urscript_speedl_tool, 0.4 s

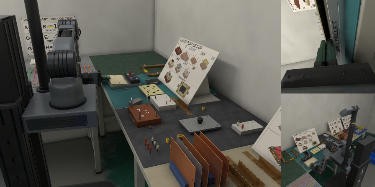R -206 523 1441, 95 10 31, -9 100 -2, 1. Base. Camera 557, 0 40 92, 100 1 0

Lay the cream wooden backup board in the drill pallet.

speedl(in_tool([0.000, 0.001, -0.022, 0.00, 0.00, 0.00]), a=5)
rq_move(235)
set_base([0.000, 0.000, 0.000])
